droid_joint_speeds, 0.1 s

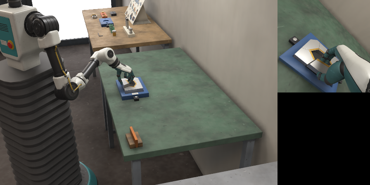R joints -6 14 118 -9 -82 38, 391 -342 66, 0 0 -100, 83 -56 0, 30, tips 16 24 124, 24 69 125, 6 69 125, -10 42 56, -22 41 51. Torso joints 440. Base. Camera -933 -1413 918, 71 52 -48, 58 -82 -3

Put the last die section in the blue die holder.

[-0.01, 0.00, -0.08, 0.00, 0.08, 0.02, 0.85, 0.000, 0.000, 0.000, 0.000, 0.000, 0.000, 0.000, 0.000, 0.000, 0.000, 0.000, 0.000, 0.000, 0.000, 0.000, 0.000, 0.000, 0.000, 0.00]
